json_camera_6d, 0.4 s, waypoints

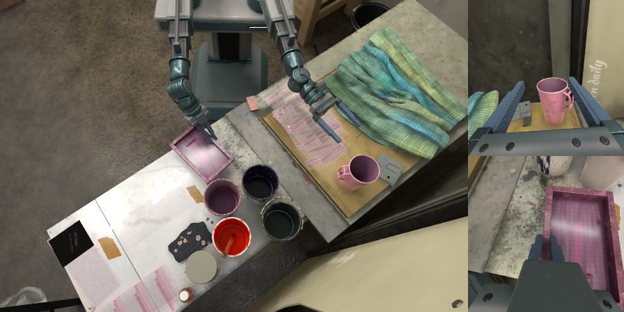R -84 -64 1196, 43 69 58, -72 65 -24, 13. L 367 -79 1005, 61 75 -25, -79 57 -22, 80. Camera 1153, -1 -36 -93
{"right": {"position": [-0.084, -0.064, 1.196], "rotation": [0.549, 0.317, -0.774, -0.719, 0.651, -0.244], "gripper": 0.013}, "left": {"position": [0.367, -0.079, 1.005], "rotation": [0.024, -0.328, -0.944, -0.792, 0.571, -0.219], "gripper": 0.080}}

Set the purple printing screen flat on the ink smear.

{"right": {"position": [-0.014, -0.074, 1.198], "rotation": [0.466, 0.373, -0.802, -0.801, 0.563, -0.204], "gripper": 0.000}, "left": {"position": [0.367, -0.079, 1.005], "rotation": [0.022, -0.330, -0.944, -0.792, 0.570, -0.218], "gripper": 0.080}}
